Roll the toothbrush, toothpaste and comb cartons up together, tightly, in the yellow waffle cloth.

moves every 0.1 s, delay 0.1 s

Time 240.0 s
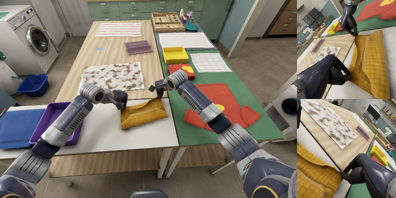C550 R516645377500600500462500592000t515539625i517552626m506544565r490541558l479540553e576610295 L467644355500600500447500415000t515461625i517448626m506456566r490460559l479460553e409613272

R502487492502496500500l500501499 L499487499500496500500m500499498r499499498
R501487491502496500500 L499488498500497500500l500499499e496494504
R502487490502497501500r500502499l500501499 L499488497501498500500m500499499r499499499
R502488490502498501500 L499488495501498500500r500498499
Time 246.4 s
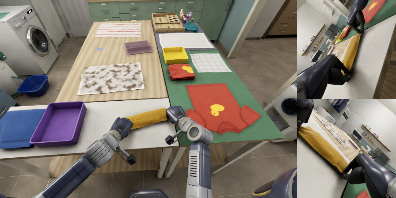C550 R527650344491592539458461582000t514539625i517551626m506545563r490543556l478542551e531630230 L475650325490593536452528417000t515461625i517448626m506455563r490457556l478459551e410623233

R500500503 L499500503498500499500
R500500503498500500500 L499500503
R499500503 L499500503499500500500
R499500503499500500500 L499500502499500500500
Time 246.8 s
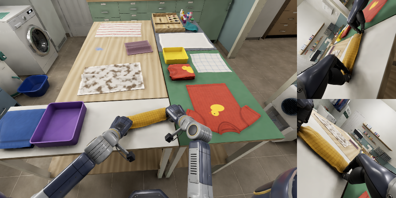C550 R527650345491592537458463583000t514539625i517551626m506545563r490543556l478542551e534631232 L474650327491594534452526416000t515461625i517448626m506455563r490457556l478459551e410624234

L500500501499500500500
hold
hold
hold
R501499499t503519492i503482492m500500501r500500501l500500501 L499499498t502480492i503518492m500500501r500500501
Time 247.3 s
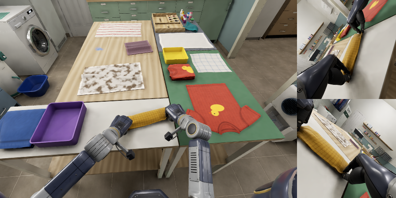C550 R527650346491593536458463583000t514539625i517551626m506545563r490543556l478542551e536632233 L474650328491594533452525416000t515461625i517448626m506455563r490457556l478459551e411624235

R502499498t501503497i500499498m500499505r500500503l501498502 L498498497t501496497i500502498m500501505r500502503l500500502
R503498498t501485499i499518500m500501507r500498507l501499505 L497498496t501515499i499483500m500502510r500503506l501502507
R504497497t501478500i498524500m500499509r500497508l501498505 L495498494t501522500i499478501m500500508r500502509l500501505
R507496496t501477500i498526500m500499507r500498506 L494495493t500524500i499477499l500501503
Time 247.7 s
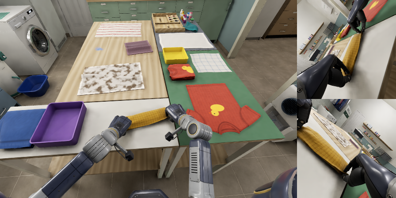C550 R527650346491593536458463583003t515534624i516559625m507545569r490542560l479541554e536632233 L473650327491594533452525416003t515466624i516441626m506457570r490460560l479460555e409623235

R508493496t500488500i499513500r500499503 L494493492t499512500i499488499m500500502l500500502
R509490496t500494500i500504500r500500502l500500502 L493490492m500500502
R509488497t500499500i500499500 L492488492m500501502
R507486500497498499500t500501500l500500502 L494487495497499499500t500499500l500500501
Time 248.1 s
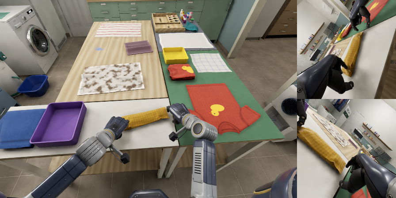C550 R531646344491593537458463583029t515516624i515577625m506543574r490540565l479540557e536632233 L470646324491594533452525416029t515483624i515424625m506456573r490460566l478460558e405621233

R505486501494496498500 L496487499495498498500
R505488501493496497500 L498486500494497498500e509508508
R505486501492495497500l500499501 L497484500493496498500l501501501
R504481502490493496500 L496480500492495497500
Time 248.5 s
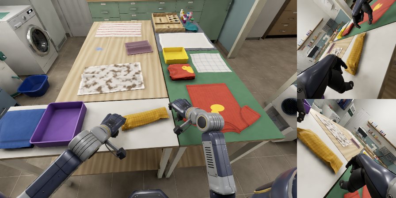C550 R533641345493596528452472583028t515517624i515576625m506543574r490540566l478540559e559634241 L467641323493596526456520412028t515483624i515424625m506456574r490460566l478460559e406621234

R504477504489493496500 L495478499491495497500
R504476505489493496500 L493478499490495497500
R503482503492495497500 L494483499492496497500
R501491501
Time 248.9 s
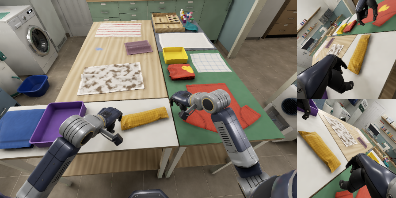C550 R535632346497599512442489581028t515517624i515576625m506543574r490540566l478539560e586625262 L465631322497599512463510407028t515483624i515424625m506457574r490460566l479461560e411624243

R500497499 L499498499
hold
Lt500501500i500499500
L501502503500496500500t500510500i500491500
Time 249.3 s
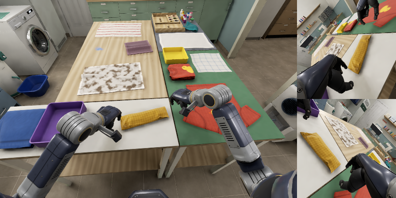C550 R535630346497599510441490580028t515517624i515576625m506543574r490540566l478539560e589622266 L465630322497599510465509407028t515483624i515424625m506457574r490460566l479461560e411624246

L503505508499488499500t500518500i500482500
R500500499 L504507511498483498500t500521501i500479501
L504508512498482498500t500516500
L504507512498483499500t500510499i500492499
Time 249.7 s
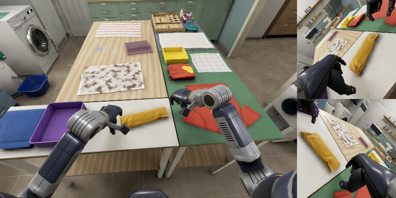C550 R535631346497599510441490580028t515517624i515576625m506543574r490540566l478539560e588622265 L466633326498600507483507402058t515502625i515403626m506457574r490460566l479461560e415626249

L503507512498483499500
L503507512498482499500
L503507511498482499500
L504507510498484499500
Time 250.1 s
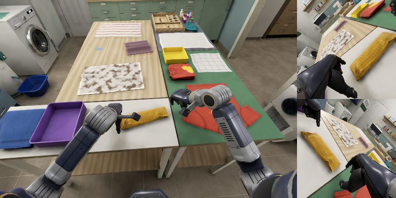C550 R535631346497599510441490580028t515517624i515576625m506543574r490540566l478539560e588622265 L468636331498600503510503401065t515508624i515401626m506457574r490460566l479461560e420626257

L504508510499487499500
L503508508499490499500
L503509506499493499500
L503509504500495499500
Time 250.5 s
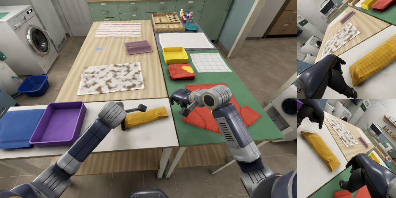C550 R535631346497599510441490580028t515517624i515576625m506543574r490540566l478539560e588622265 L469640336499600500528500404065t515509624i515401626m506457574r490460566l479461560e424625264

L503510503500497500500e500499503
L502510502
L502510501
L501510500
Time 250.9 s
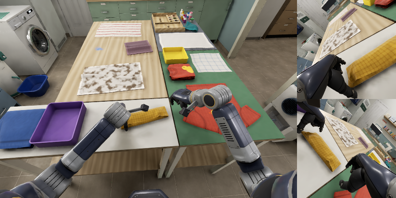C550 R535631346497599510441490580028t515517624i515576625m506543574r490540566l478539560e588622265 L470645337500600500532500405065t515509624i515401626m506457574r490460566l479461560e424625265

L500510500
L500510499
L500510499
L499507499500499500500
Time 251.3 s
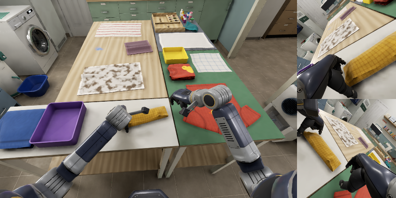C550 R535631346497599510441490580028t515517624i515576625m506543574r490540566l478539560e588622265 L471649338500600500531500405065t515509624i515401626m506457574r490460566l479461560e425626262

hold
hold
L500500499t500499500
Lt500489501i500506500
Lt500487501i500509500
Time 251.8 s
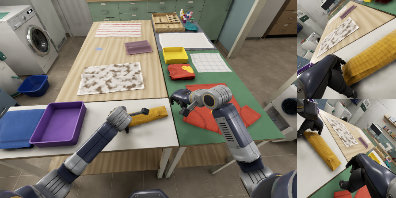C550 R535631346497599510441490580028t515517624i515576625m506543574r490540566l478539560e588622265 L471651338500600500532500405064t515508624i515401626m506457574r490460566l479461560e426627261

Lt500488500
Lt500491499
Lt500491500i500505499
Lt500489500i500509500
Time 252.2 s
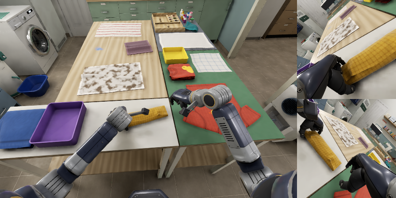C550 R535631346497599510441490580028t515517624i515576625m506543574r490540566l478539560e588622265 L471651338500600500532500405044t515493624i515410626m506457574r490460566l479461560e426627261

Lt500496500i500510500
Lt500498500i500509500
Lt500498500i500504500
Li500503500
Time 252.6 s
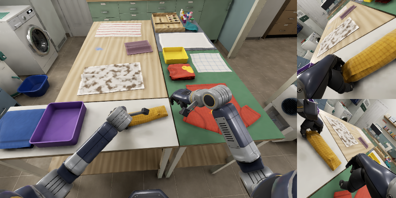C550 R535631346497599510441490580028t515517624i515576625m506543574r490540566l478539560e588622265 L471651338500600500532500405032t515486625i515422626m506457574r490460566l479461560e426627261

Lt500497500
Li501506499
Lt501493499i501511498m500500497r500500498l500499498
Lt501492499i501511498r500500497l501500497
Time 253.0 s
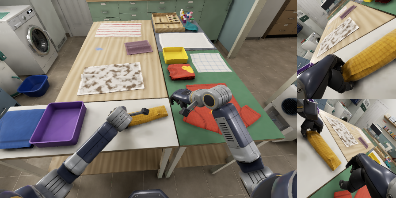C550 R535631346497599510441490580028t515517624i515576625m506543574r490540566l478539560e588622265 L471651338500600500532500405027t515483625i515426625m506457574r490460566l479461560e426627261

Lt500495499i500506499m500500497
Lt500498500i500502500m500500497r500500497l500500498
Li500500501m500500497l500500498
Lt500501500i500499501m500500498r500499498l500499499
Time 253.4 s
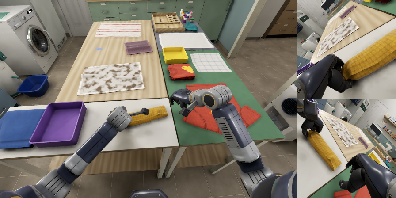C550 R535631346497599510441490580028t515517624i515576625m506543574r490540566l478539560e588622265 L471651338500600500532500405018t515477624i516434624m507456570r490460562l479461556e426627261

Lm500500501r500499500
Li499500500l500500501
L500499498m500500502r500500502l500500502
L500499497m500500502
L500499496
L501499496m500500502r500500501
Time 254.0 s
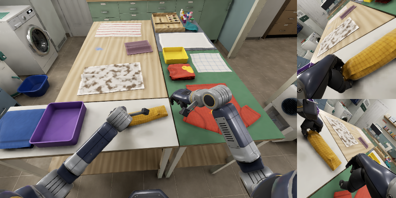C550 R535631346497599510441490580028t515517624i515576625m506543574r490540566l478539560e588622265 L471651337500600500532500405019t515478624i515433625m507457570r490459563l479460557e426627261

L501500497l500501501
L501500497r500500501
L500499496
L500499496
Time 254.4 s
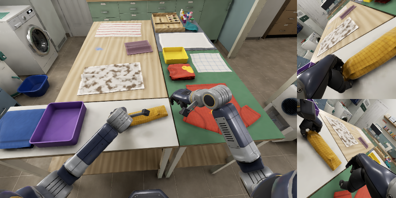C550 R535631346497599510441490580028t515517624i515576625m506543574r490540566l478539560e588622265 L471651336500600500532500405019t515478624i515433625m507457572r490459564l479461558e426627260

L501500496m500500501
L501500496r500500501
hold
hold
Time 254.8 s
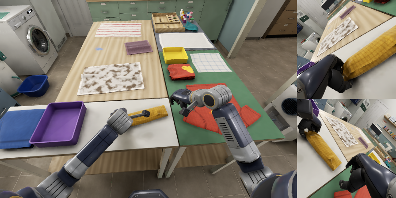C550 R535631346497599510441490580028t515517624i515576625m506543574r490540566l478539560e588622265 L472651335500600500532500405019t515478624i515433625m507457573r490459565l478461558e426628259

hold
Lt500503501i500496501l500500501
Lt500513502i500485502
L499500500t500521501i500475501m499499501r500500501
Lt500521499i500476499
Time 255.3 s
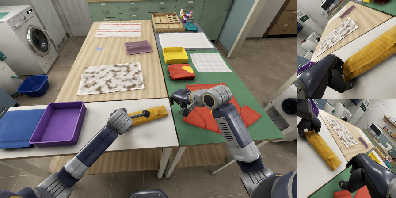C550 R535631346497599510441490580028t515517624i515576625m506543574r490540566l478539560e588622265 L472651335500600500532500405031t515485625i515423627m507457573r490459565l478461559e426628259

Lt500513499m500500501
L500499499t500506499
hold
L499499499
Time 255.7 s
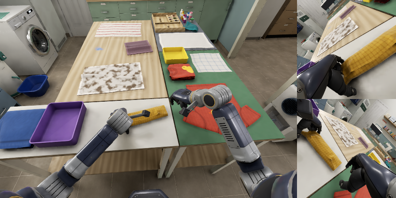C550 R535631346497599510441490580028t515517624i515576625m506543574r490540566l478539560e588622265 L471651335500600500532500405057t515502624i515404625m506457574r490459566l478461559e426628259

L498499500
L498500500
L498500500
L498500499
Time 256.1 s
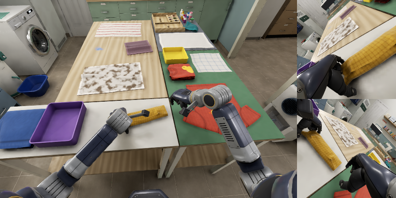C550 R535631346497599510441490580028t515517624i515576625m506543574r490540566l478539560e588622265 L471651335500600500532500405057t515502624i515404625m506457574r490459566l478461559e426628259

L497499499
L496498499
L496498499
L495497499
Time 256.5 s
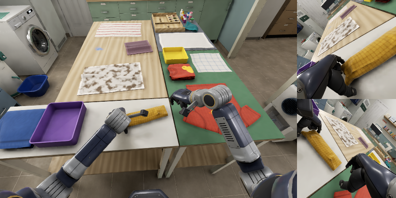C550 R535631346497599510441490580028t515517624i515576625m506543574r490540566l478539560e588622265 L469651335500600500532500405057t515502624i515404625m506457574r490459566l478461559e426628258

L494494498
L492492497e495499499
L492489496e494498500
L491486495e495498501
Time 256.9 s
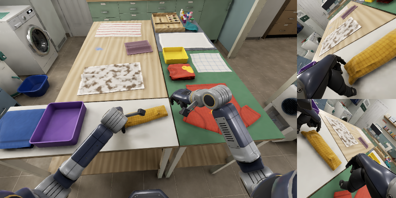C550 R535631346497599510441490580028t515517624i515576625m506543574r490540566l478539560e588622265 L467648335500600500532500405057t515502624i515404625m506457574r490459566l478461559e425628257

L491480493500504500500e494498500
L490473490500509500500e490497499
L490469485501512500500e489497495
L490470479503514501500e490499488
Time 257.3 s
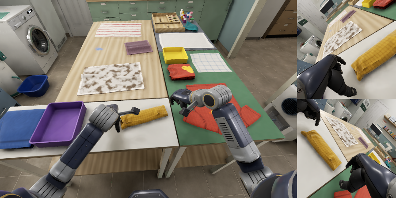C550 R535631346497599510441490580028t515517624i515576625m506543574r490540566l478539560e588622265 L463638331500600500524500403057t515502624i515404625m506457574r490459566l478461559e422627257

L491473475504516502500
L492475472504516502500
L495481479503512501500
L498492490
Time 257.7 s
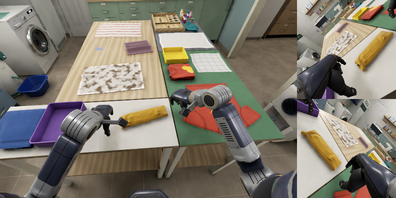C550 R535631346497599510441490580028t515517624i515576625m506543574r490540566l478539560e588622265 L459626321498600507501507400057t515502624i515404625m506457574r490459566l478461559e419627249

L500499498
hold
L500500500500500500500
hold
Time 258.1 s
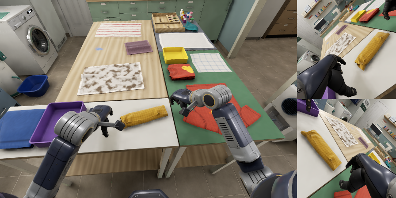C550 R535631346497599510441490580028t515517624i515576625m506543574r490540566l478539560e588622265 L459626320498600507499507400057t515502624i515404625m506457574r490459566l478461559e419628248

R501498498t500495500i500505500
R506493499499502500500t500491500i500509500
R510488499499504500500
R512486499499505500500
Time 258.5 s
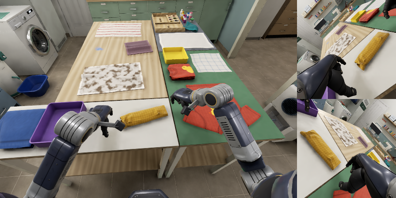C550 R537629346497600509443491582036t515512624i515583625m506543574r490540566l478539560e589622266 L459626320498600507498507400057t515502624i515404625m506457574r490459566l478461559e419628248

R512486499498506500500
R512486500498505500500
R510488499499504500500
R506493499499503500500
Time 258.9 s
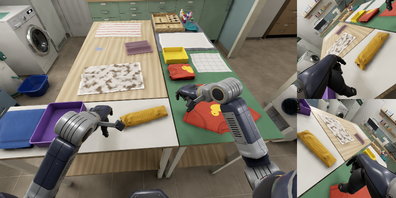C550 R542623346498600507450493586041t515509624i515585625m506543574r490540566l478539560e591619268 L459626320498600507498507400057t515502624i515404625m506457574r490459566l478461559e419628248

hold
hold
hold
R500499499
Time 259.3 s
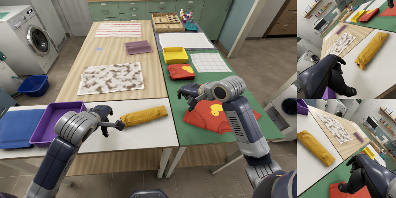C550 R543622346498600506451494587041t515509624i515585625m506543574r490540566l478539560e592619269 L459626320498600507498507400057t515502624i515404625m506457574r490459566l478461559e419628248

hold
hold
hold
hold
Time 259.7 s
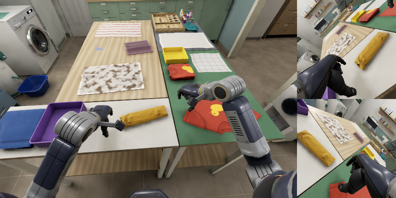C550 R543622346498600506451494587041t515509624i515585625m506543574r490540566l478539560e592618269 L459626320498600507498507400057t515502624i515404625m506457574r490459566l478461559e419628248

hold
hold
hold
hold
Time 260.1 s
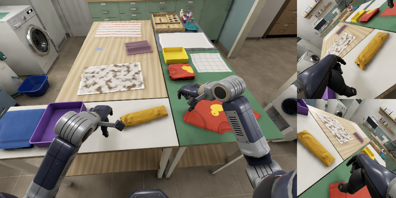C550 R543622346498600506451494587041t515509624i515585625m506543574r490540566l478539560e592618269 L459626320498600507498507400057t515502624i515404625m506457574r490459566l478461559e419628248

done
